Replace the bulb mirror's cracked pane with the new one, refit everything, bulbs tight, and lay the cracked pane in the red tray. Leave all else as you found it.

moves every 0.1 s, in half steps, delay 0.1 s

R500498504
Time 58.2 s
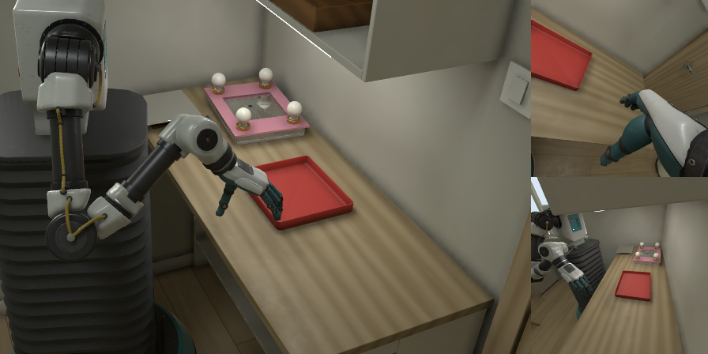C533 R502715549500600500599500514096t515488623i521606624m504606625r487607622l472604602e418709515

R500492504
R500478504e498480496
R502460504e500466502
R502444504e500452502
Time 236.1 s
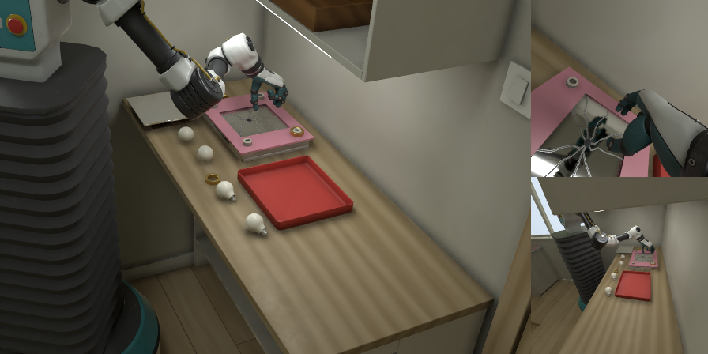C533 R518732702500600500593500536053t515513624i524581625m507581625r490541566l479539560e470678615

R587498422500574500500t500499500m500501500
R590498420500576500500
R570498436498562500500
R535498467
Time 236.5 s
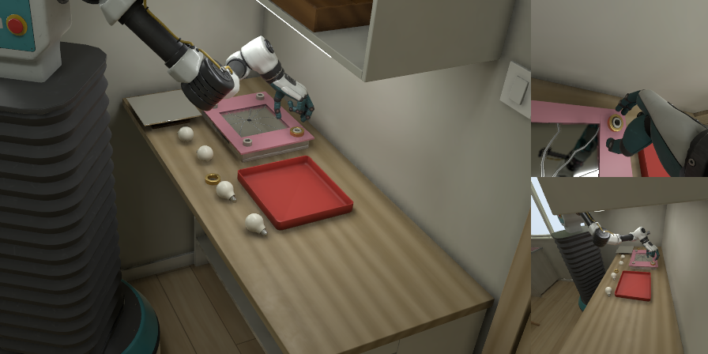C533 R535732687500600501599500489054t515512624i524581625m507582625r490541566l479539560e476673616

R507496491
R496496502500500498500
hold
R498498502
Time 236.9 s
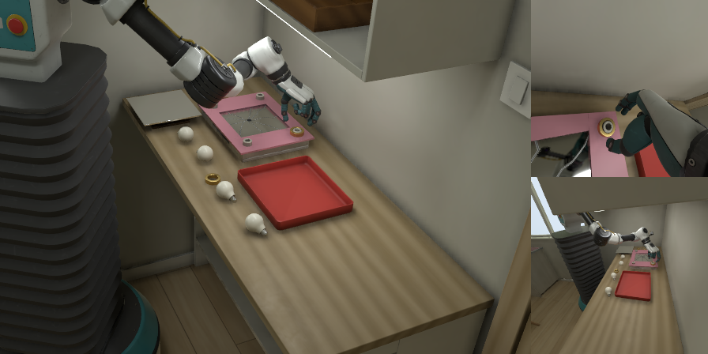C533 R536732686500600500599500484055t515512624i524581625m507582625r490541566l479539560e476673616

R500500500
R498514502
R498532502
R496542502
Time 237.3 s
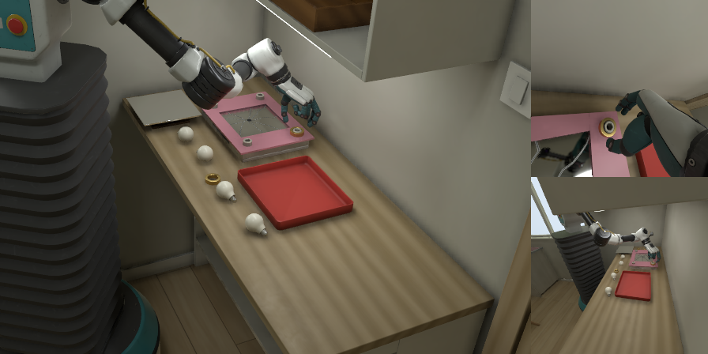C533 R536735686500600500599500484055t515512624i524581625m507582625r490541566l479539560e474675617

R498540502
R498526502
R498510502500500500500
hold
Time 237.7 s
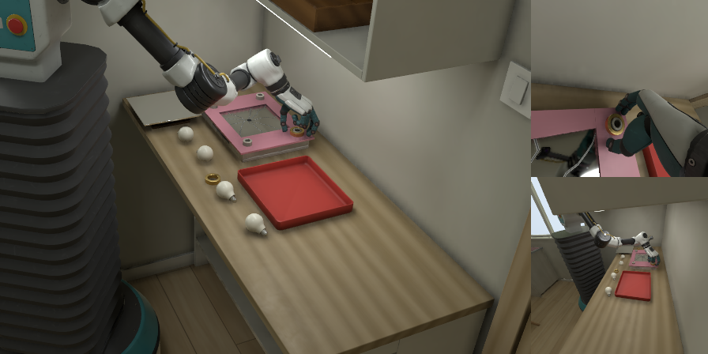C533 R536741686500600500599500485055t515512624i524581625m506582625r490541566l479539560e470679620

Rt500506500i500494500m500494500
Rt500512500i500488500m500488500
Rt500512500i500488500m500488500
Rt500511500i500490500m500489500
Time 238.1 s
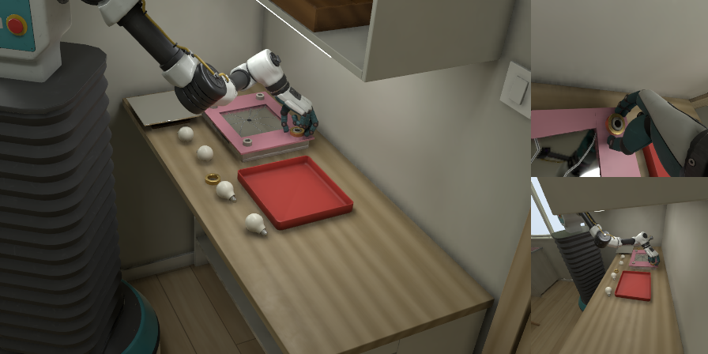C533 R536741686500600500599500484037t515520624i524572625m507573625r490541566l479539560e470679620

Rt500502499i500500499m500500499
R498498500t501508498i499497499m500497498r500500498l500500498
Rt501515496i499494498m499495497r500500497l501500497
Rm499493498
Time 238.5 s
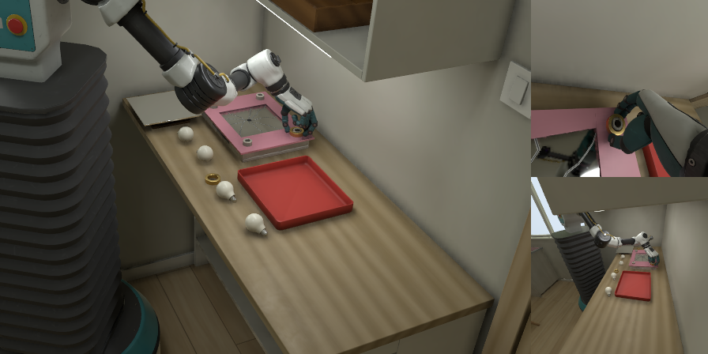C533 R536741686500600500599500484035t515522624i524572625m506572625r490541564l479539558e470679620

R498494500t501516497i499491499m500491498r500500497l501501497
R498484500m500491498r500500497
R500472500i499491498l500500498
R500456500r499500497l500500498
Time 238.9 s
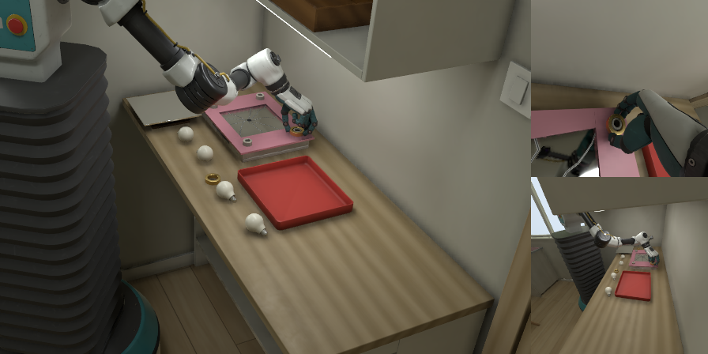C533 R536739686500600500599500484034t515522624i524571625m506572625r491541561l479540555e472678619

R498450502
R498460502t501517496r500501497l500501498
hold
R498494500
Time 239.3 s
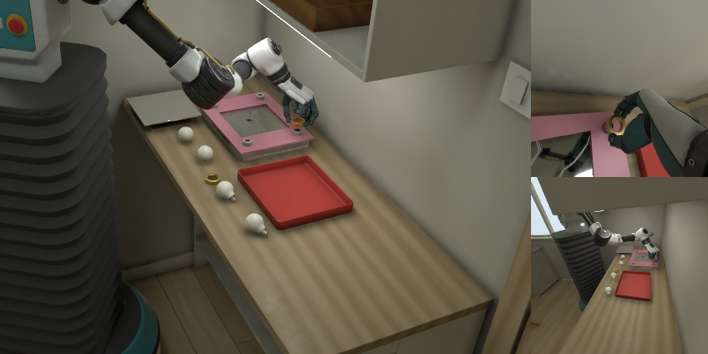C533 R536733686500600500599500484034t515521624i524570625m506571625r490541558l479540553e475673617

Rr500501498l500501498
hold
R515500485500504500500
R544510458498512500500
R568524434498520500500
